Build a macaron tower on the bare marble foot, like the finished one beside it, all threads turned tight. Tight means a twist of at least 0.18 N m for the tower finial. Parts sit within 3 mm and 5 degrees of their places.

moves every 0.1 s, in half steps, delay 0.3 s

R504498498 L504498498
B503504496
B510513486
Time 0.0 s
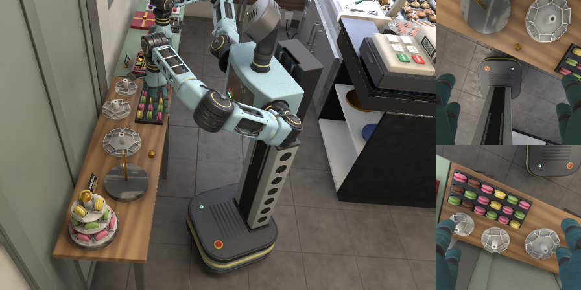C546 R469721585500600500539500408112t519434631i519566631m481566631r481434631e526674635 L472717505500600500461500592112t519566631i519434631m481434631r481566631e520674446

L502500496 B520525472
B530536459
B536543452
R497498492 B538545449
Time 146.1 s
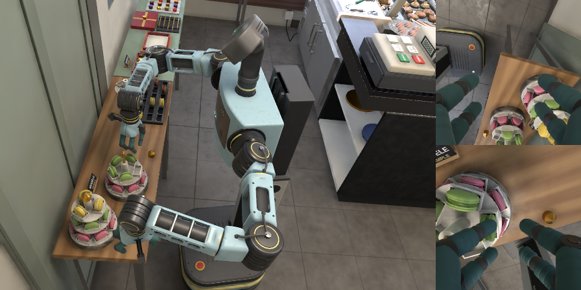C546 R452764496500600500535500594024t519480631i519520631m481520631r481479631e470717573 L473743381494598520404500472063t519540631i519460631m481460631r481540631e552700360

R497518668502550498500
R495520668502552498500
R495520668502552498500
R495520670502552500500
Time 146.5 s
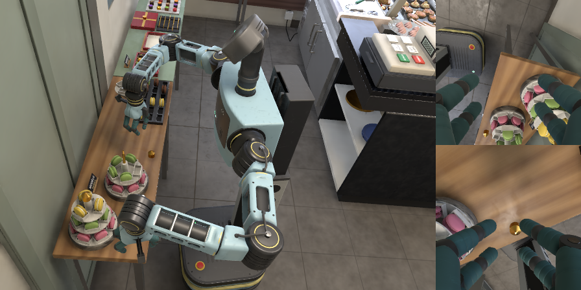C546 R452766522500600499552501586024t519479631i519520631m481520631r481479631e485715595 L473743381494598520404500472063t519540631i519460631m481460631r481540631e552700360

R495520668502552500500
R495522668502552500500
R495522666502552500500
R493522668502552500500
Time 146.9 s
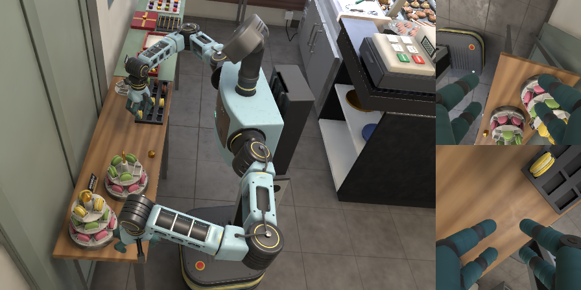C546 R450769549501600499574500567024t519479631i519520631m481520631r481479631e503709608 L473743381494598520404500472063t519540631i519460631m481460631r481540631e551700360

R495522666502552500500
R495520666502552500500
R495520666502552500500
R493522666502550500500
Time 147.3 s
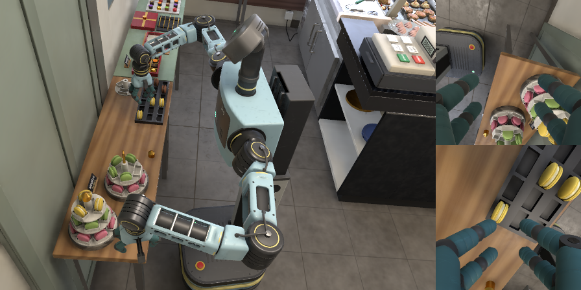C546 R449773576501600499590500543024t519479631i519520631m481520631r481479631e516703612 L473743381494598520404500472063t519540631i519460631m481460631r481540631e551700360

R493524666502546502500
R493526662502538502500
R495528646502526502500
R496530624502516500500
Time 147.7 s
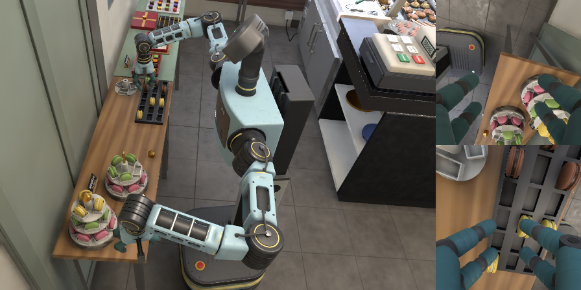C546 R448777603501600499599499515024t519479631i519520631m481520631r481479631e520700613 L473743381494598520404500472063t519540631i519460631m481460631r481540631e551700360

R497534586
R498538552
R498528524
hold
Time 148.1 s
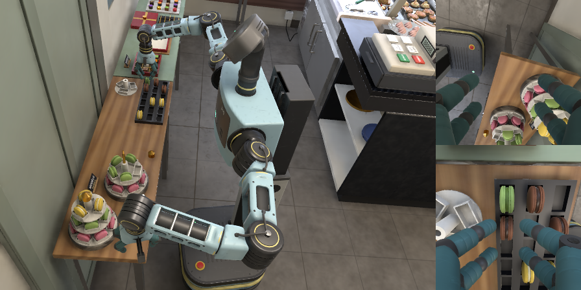C546 R447781626500600498600500500024t519479631i519520631m481520631r481479631e517703613 L473743381494598520404500472063t519540631i519460631m481460631r481540631e551700360

R502504500
hold
R502500498
hold
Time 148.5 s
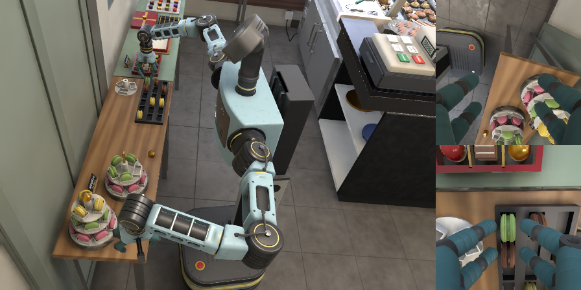C546 R446786631501600499600499499024t519479631i519520631m481520631r481479631e515704612 L473743381494598520404500472063t519540631i519460631m481460631r481540631e551700360

hold
hold
R502498496
R502498494
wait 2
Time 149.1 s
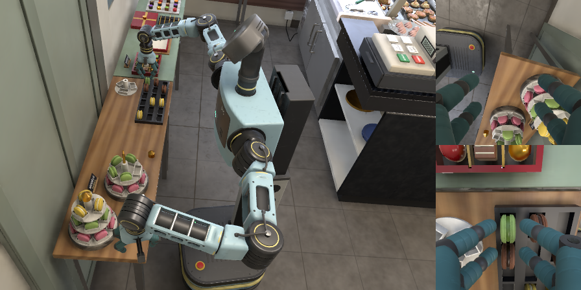C546 R446786631501600499600499499024t519479631i519520631m481520631r481479631e515704612 L473743381494598520404500472063t519540631i519460631m481460631r481540631e551700360

hold
R500520500
R500538500
R500550498502502502500
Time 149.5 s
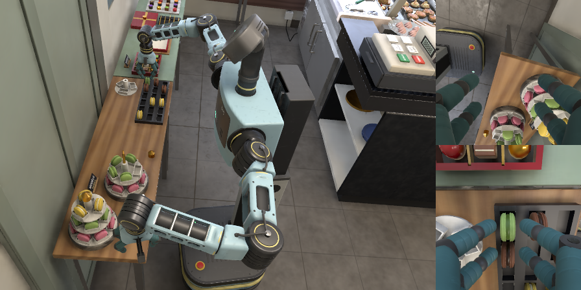C546 R446786630500600499600499499024t519479631i519520631m481520631r481479631e516704612 L473743381494598520404500472063t519540631i519460631m481460631r481540631e551700360

R500546498
R502532498
hold
hold
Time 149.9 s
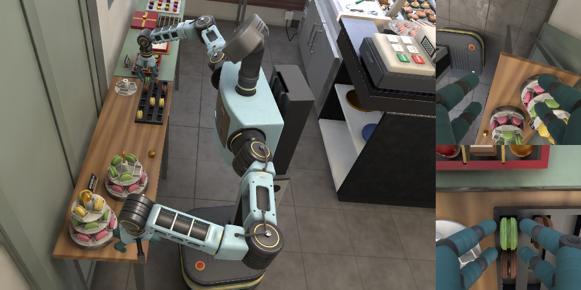C546 R446793630500600500600500499024t519479631i519520631m481520631r481479631e514706612 L473743381494598520404500472063t519540631i519460631m481460631r481540631e551700360

hold
hold
Rt500505500i500494500m500494500r500504500
R502496500
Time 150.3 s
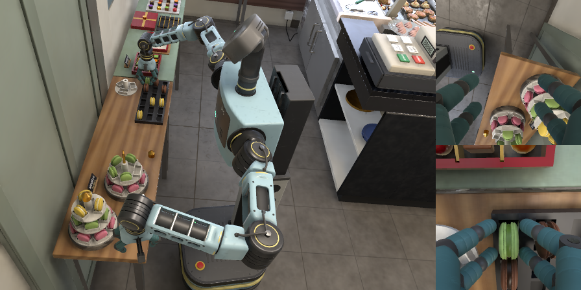C546 R446795630500600500600500499024t519479631i519520631m481520631r481479631e513707612 L473743381494598520404500472063t519540631i519460631m481460631r481540631e551700360

Rt500505500m500494500r500504500
R502494500t500501500i500499500m500499500r500501500
R502492498t500503499i500495498m500495498r500504499
R502488498
R502474498
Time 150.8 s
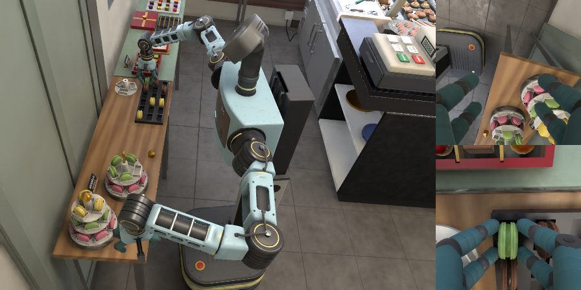C546 R446795630500600500600500499017t519483631i519517632m481517632r481482631e513707612 L473743381494598520404500472063t519540631i519460631m481460631r481540631e551700360

R502458494
R508434479
R515416457
R526406422
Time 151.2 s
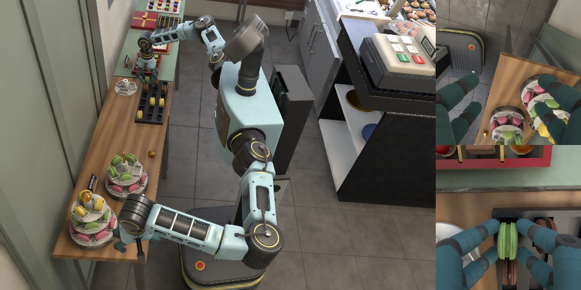C546 R446791630500600500600500499016t519483631i519516631m481516631r481482631e514705612 L473743381494598520404500472063t519540631i519460631m481460631r481540631e551700360

R535406392
R541414367
R544426353
R544438345e532482501
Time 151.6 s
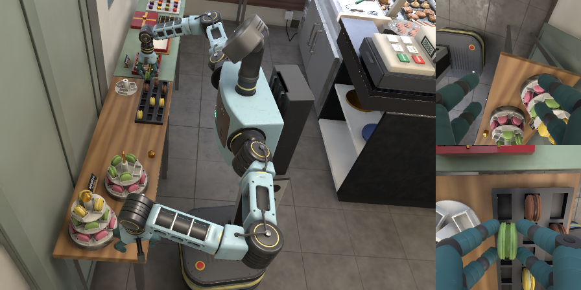C546 R449778620499600501600501499016t519483631i519516631m481516631r481482631e522699613 L473743381494598520404500472063t519540631i519460631m481460631r481540631e551700360

R545450341496500498500
R543460339
R543470337
R541476333
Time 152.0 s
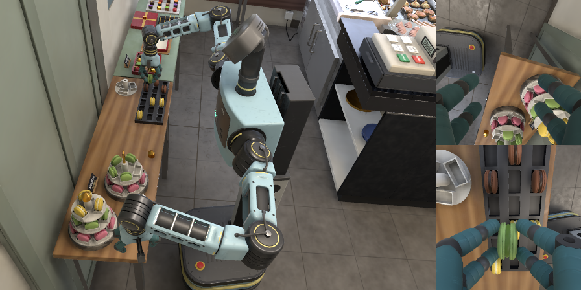C546 R456767596499600501600501499016t519483631i519516631m481516631r481482631e529694614 L473743381494598520404500472063t519540631i519460631m481460631r481540631e551700360

R539482331
R535486330
R535490330
R533492330
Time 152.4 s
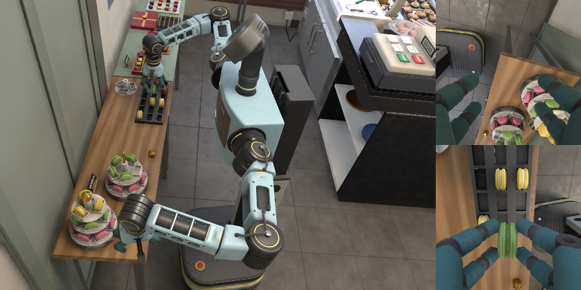C546 R462762570499600501600501499016t519483631i519516631m481516631r481482631e524696613 L473743381494598520404500472063t519540631i519460631m481460631r481540631e551700360

R531494330
R527496330e348584416
R525498329
R521500329
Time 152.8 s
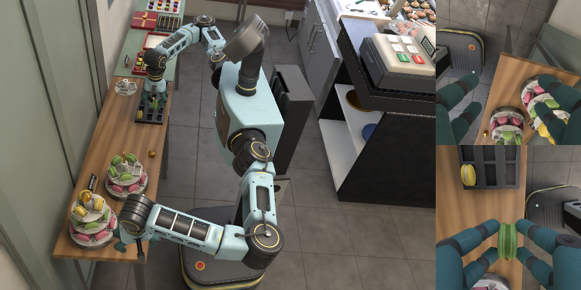C546 R467761542500600500600500499016t519483631i519516631m481516631r481482631e505708609 L473743381494598520404500472063t519540631i519460631m481460631r481540631e551700360

R515502329e369546351
R509504330e386522343
R501508330498502500500e402490338
R491512333e424486340
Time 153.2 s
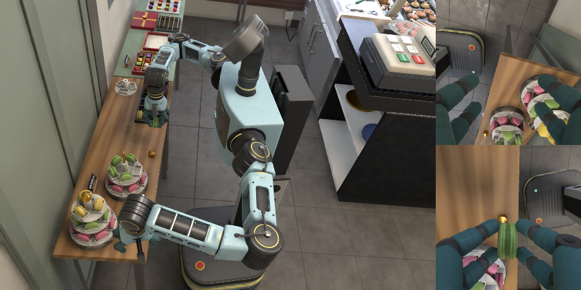C546 R470761515500600500600500498016t519483631i519516631m481516631r481482631e481720589 L473743381494598520404500472063t519540631i519460631m481460631r481540631e551700360

R480516340
R467520363
R454522392
R445520431
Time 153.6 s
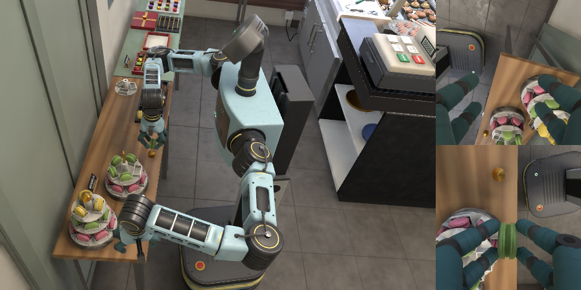C546 R469763487501600501600500498016t519483631i519516631m481516631r481482631e467719562 L473743381494598520404500472063t519540631i519460631m481460631r481540631e551700360

R441518465
R455512488
hold
hold
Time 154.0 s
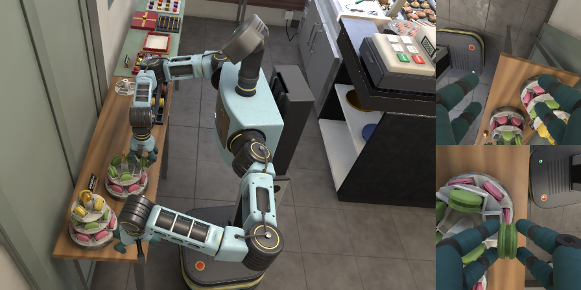C546 R462766472501600501600499498016t519483631i519516631m481516631r481482631e465719548 L473743381494598520404500472063t519540631i519460631m481460631r481540631e551700360

hold
hold
hold
hold
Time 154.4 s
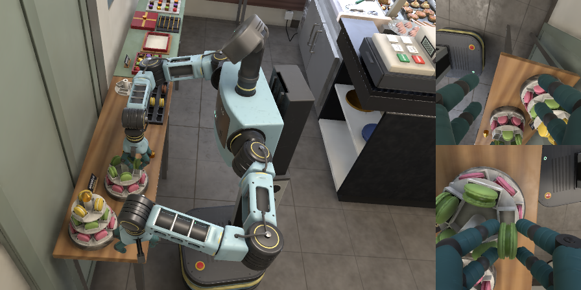C546 R458767472500600500600500498016t519483631i519516631m481516631r481482631e465719548 L473743381494598520404500472063t519540631i519460631m481460631r481540631e552700360

hold
R502498504
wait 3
R502512506
R502524506
R502534506
R502534506
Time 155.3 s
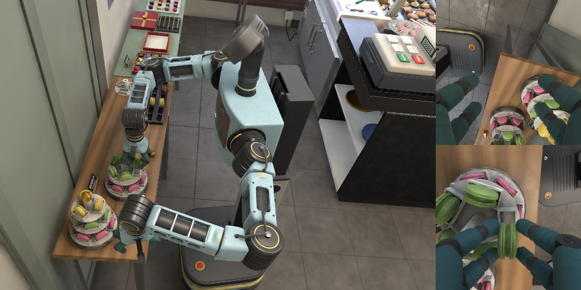C546 R458767472500600500600500498016t519483631i519516631m481516631r481482631e465720549 L473743381494598520404500472063t519540631i519460631m481460631r481540631e551700360

R502530504
R500522504
hold
R502506502500500500500
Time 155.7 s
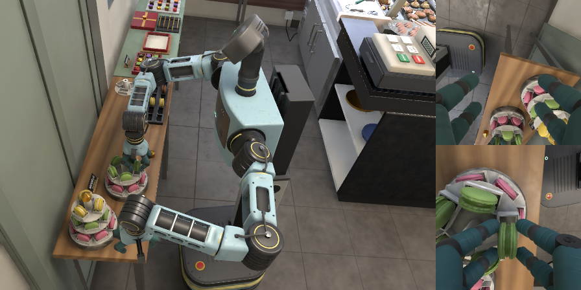C546 R458772473500600500600500498016t519483631i519516631m481516631r481482631e465722549 L473743381494598520404500472063t519540631i519460631m481460631r481540631e551700360

hold
hold
hold
R502498502t500502499i500498499m500498499
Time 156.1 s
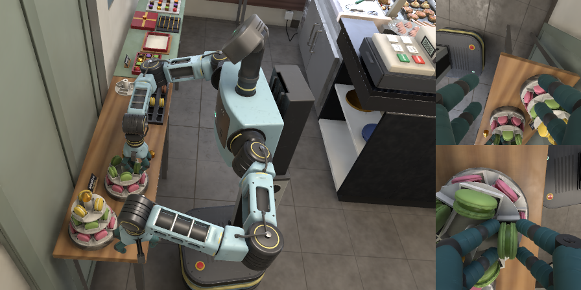C546 R458774473500600500600500498016t519483631i519516631m481516631r481482631e466722549 L473743381494598520404500472063t519540631i519460631m481460631r481540631e551700360

R502496502t500501500i500499500m500499500r500501500
Rt500499500i500501500m500501500r500499500
R502492502t500496500i500503500m500503500r500496500
R504476502
R508458503
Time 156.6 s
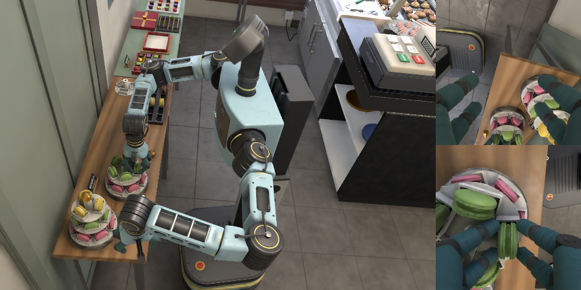C546 R458774473500600500600500498017t519483631i519516631m481516631r481482631e466722549 L473743381494598520404500472063t519540631i519460631m481460631r481540631e551700360

R524448502i500502500m500502500r500501500
R542448503
R551460518
R549472540
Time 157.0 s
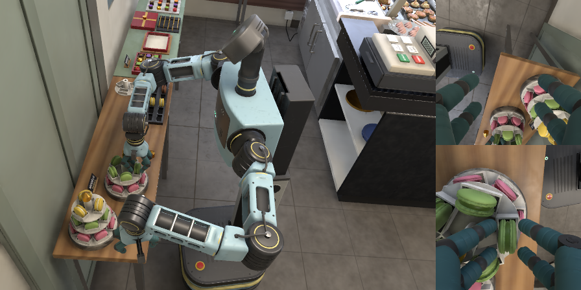C546 R459770473500600500600500498023t519480631i519519631m481519631r481478631e465720549 L473743381494598520404500472063t519540631i519460631m481460631r481540631e551700360

R536484579498504500500
R525490616496506500500
R510496649490512499500
R497500666486516499500
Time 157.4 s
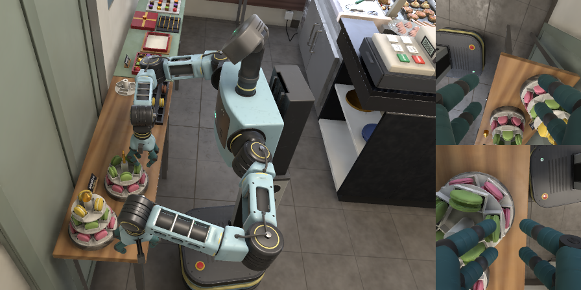C546 R466764476500600499600500498024t519479631i519520631m481520631r481480631e465719554 L473743381494598520404500472063t519540631i519460631m481460631r481540631e551700360

R482504673484520501500
R472508674482522501500
R460510671482524503500
R452514671480524504500
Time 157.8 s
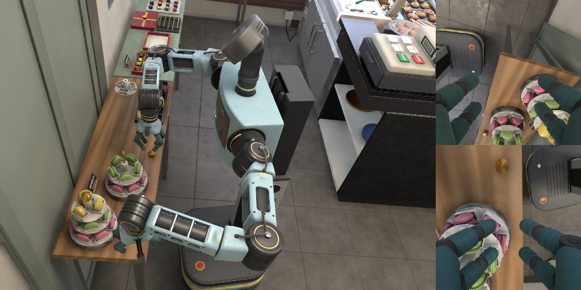C546 R467763499499600493600500491025t519479631i519520631m481520631r481480631e475719582 L473743381494598520404500472063t519540631i519460631m481460631r481540631e551700360

R445514668480524504500
R441516666479526506500
R437516664481526507500
R435516663481526509500
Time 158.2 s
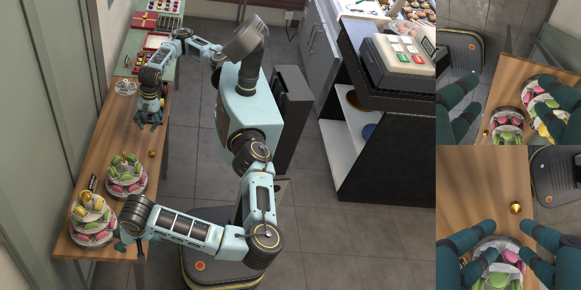C546 R460765526497598482598499478025t519479631i519520631m481520631r481480631e500711606 L473743381494598520404500472063t519540631i519460631m481460631r481540631e551700360

R435516661481526511500
R433516661481526511500
R433518661483526511500
R433520661483524511500
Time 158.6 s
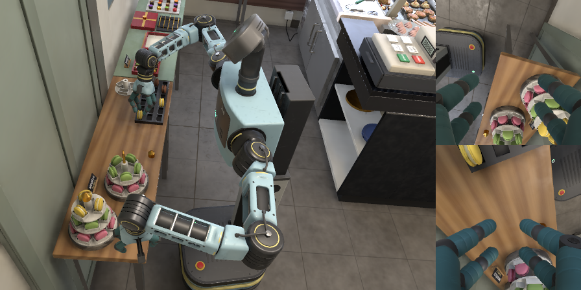C546 R450768551491595471594499465025t519479631i519520631m481520631r481480631e517702613 L473743381494598520404500472063t519540631i519460631m481460631r481540631e551700360

R431520659483524513500
R431522657483524513500
R432522655485522511500
R432526651489518509500
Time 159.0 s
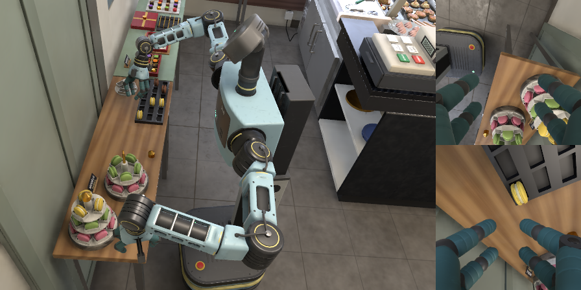C546 R438771577481591463588499452025t519479631i519520631m481520631r481480631e520700613 L473743381494598520404500472063t519540631i519460631m481460631r481540631e551700360

R437528639493514508500
R445530618
R461536583
R476538548500502502500e442534473
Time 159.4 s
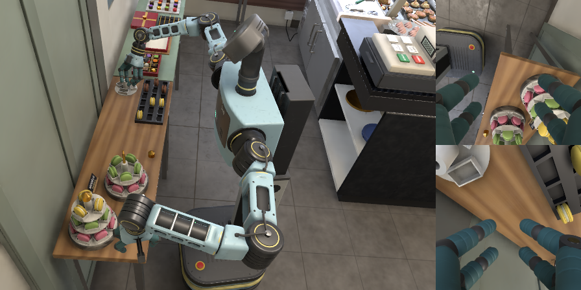C546 R426774603471586458582499442025t519479631i519520631m481520631r481480631e513706611 L473743381494598520404500472063t519540631i519460631m481460631r481540631e551700360

R490532519
hold
hold
hold
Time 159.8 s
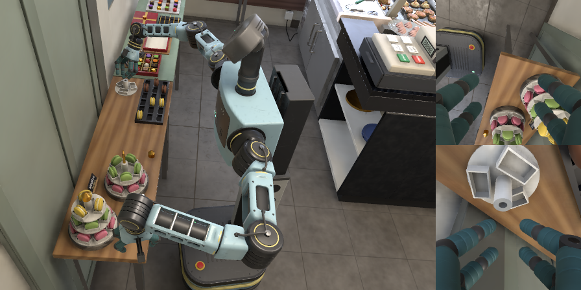C546 R420780617468585457580500440025t519479631i519520631m481520631r481480631e503712607 L473743381494598520404500472063t519540631i519460631m481460631r481540631e551701360

hold
hold
hold
R502498496
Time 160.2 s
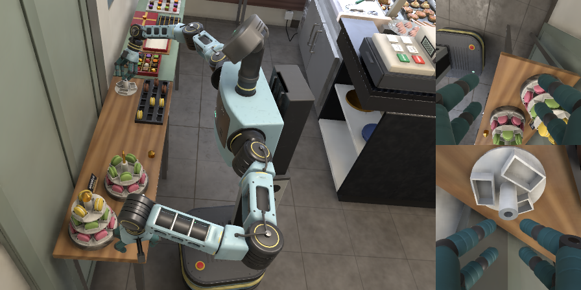C546 R419781617468585458580500440025t519479631i519520631m481520631r481480631e502712607 L473743381494598520404500472063t519540631i519460631m481460631r481540631e551701360

hold
R502498496
hold
hold
R502498498
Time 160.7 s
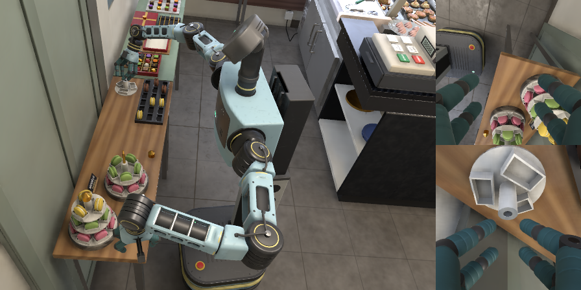C546 R419781617468585458580500440025t519479631i519520631m481520631r481480631e502712607 L473743381494598520404500472063t519540631i519460631m481460631r481540631e551701360

hold
R502500498t500497500i500504500m500504500r500496500
R500516498
R500534498i500503500
R500544498
R500540500
R500526500
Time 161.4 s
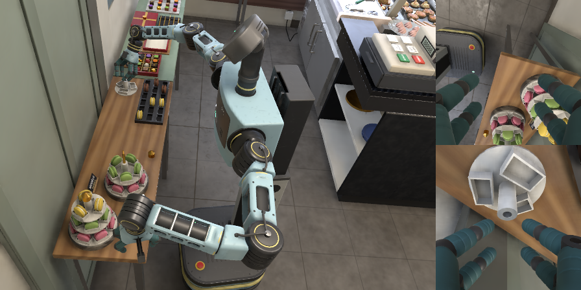C546 R419783617468585458580500440030t519477631i519523631m481523631r481477631e501713607 L473743381494598520404500472063t519540631i519460631m481460631r481540631e551701360

hold
hold
hold
hold
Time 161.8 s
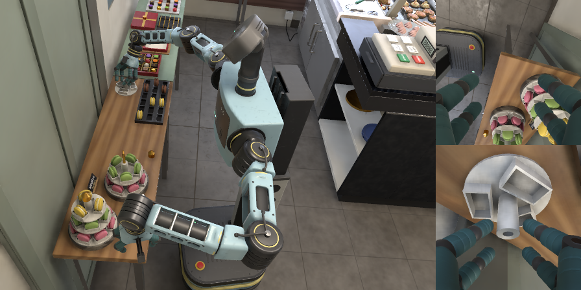C546 R419789617468585457580500440031t519476631i519524631m481524631r481476631e499716605 L473743381494598520404500472063t519540631i519460631m481460631r481540631e551701360

R502498498t500505500i500494500m500494500r500505500
R502496498
Rt500505500i500494500m500494500r500505500
Rt500505500i500494500m500494500r500505500
R502494500t500503500m500495500r500505500
Rt500502499i500495499m500496499r500503499
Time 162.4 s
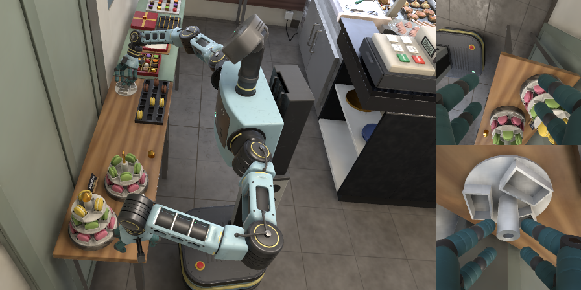C546 R419789617468585458580500440023t519480631i519519631m481520631r481480631e499716605 L473743381494598520404500472063t519540631i519460631m481460631r481540631e551701360

R502492498t500507497i500487495m500490496r500510496
R502488498t500513495i500480491m500483492r500516493
R504476496t500514494i500478490m500483491r500517492
R505462492t500515494i500478490m500487493r500513494
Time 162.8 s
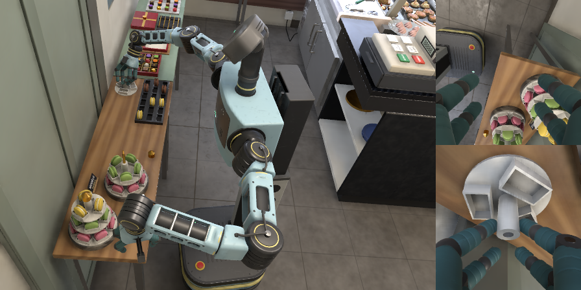C546 R419788617468585458580500440020t519482631i519518632m481514631r481484631e500716605 L473743381494598520404500472063t519540631i519460631m481460631r481540631e551701360

R508444471500498500500m500490495
R512430445500496500500
R519422409500486500500
R526420380500476500500
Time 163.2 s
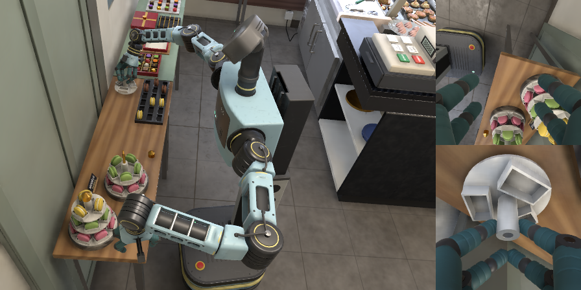C546 R419785616468585458580500440017t519483630i519516631m481505627r481493627e502713607 L473743381494598520404500472063t519540631i519460631m481460631r481540631e551701360

R529424360498462500500
R530428350498450500500
R530430348498440500500
R530432346498434500500
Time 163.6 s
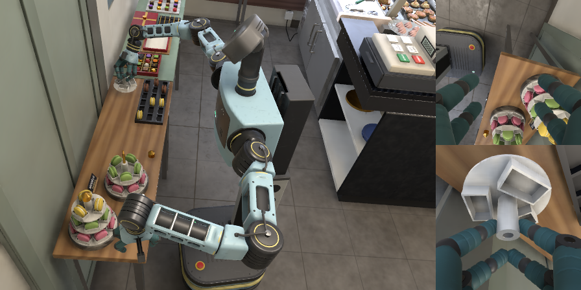C546 R422773602472585456584500446017t519483630i519516631m481505627r481494627e511706611 L473743381494598520404500472063t519540631i519460631m481460631r481540631e551701360

R530432346498430500500
R530432344498430500500
R530434344498428500500
R530436344500430498500e419514462
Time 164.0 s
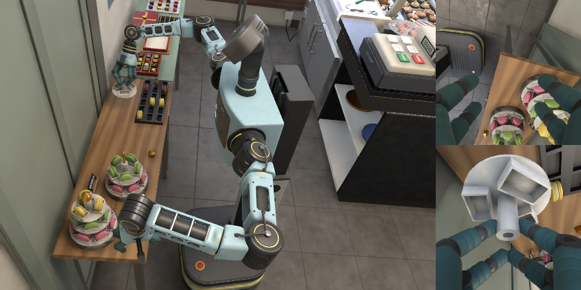C546 R427762577487585449597500475017t519483630i519516631m481505627r481494627e509706610 L473743381494598520404500472063t519540631i519460631m481460631r481540631e551701360

R530436344498428498500e408508451
R528438344498430500500
R530440342498430500500
R532442342500432500500
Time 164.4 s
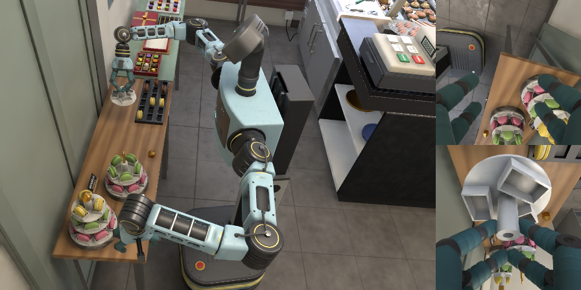C546 R432752552508585448599500514017t519483630i519516631m481505627r481494627e498708605 L473743381494598520404500472063t519540631i519460631m481460631r481540631e551700360

R533444340500432500500
R533448340500432500500
R535456338498432500500
R537464336498434500500
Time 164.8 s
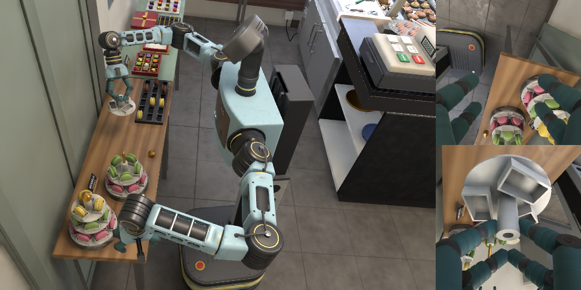C546 R437742527527585455586500551017t519483630i519516631m481505627r481494627e482708593 L473743381494598520404500472063t519540631i519460631m481460631r481540631e551701360

R539474337498442500500
R539482339498452500500
R538490351498466500500
R534498368498478502500
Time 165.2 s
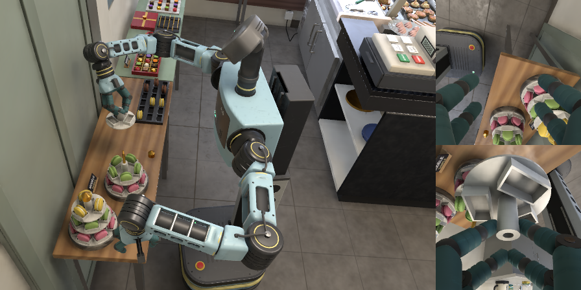C546 R442735501542585468561499579016t519483630i519516631m481505627r481494627e467707570 L473743381494598520404500472063t519540631i519460631m481460631r481540631e551701360

R526508404
R519516439
R510516471
hold
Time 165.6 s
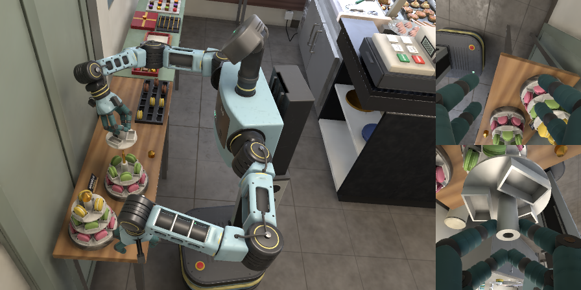C546 R448734476548585477544499590016t519483630i519516631m481505627r481494627e463705550 L473743381494598520404500472063t519540631i519460631m481460631r481540631e552701360

R502504500500500500500
R502500502500500500500
hold
hold
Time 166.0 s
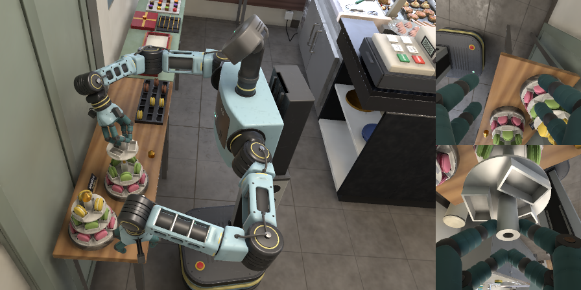C546 R450736471548585477543500590016t519483630i519516631m481505627r481494627e463706547 L473743381494598520404500472063t519540631i519460631m481460631r481540631e552701360

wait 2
R502498506
hold
R502498506
hold
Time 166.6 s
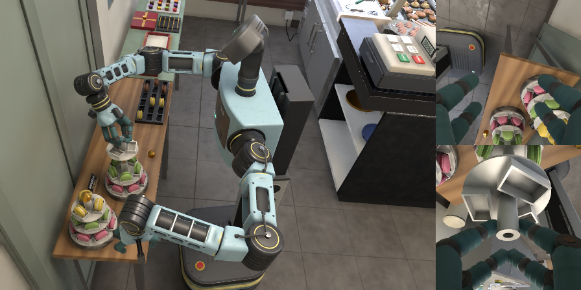C546 R450736471548585477543500590016t519483630i519516631m481505627r481494627e463706547 L473743381494598520404500472063t519540631i519460631m481460631r481540631e552701360

hold
hold
R502502502500502500500
R502504502504508502500
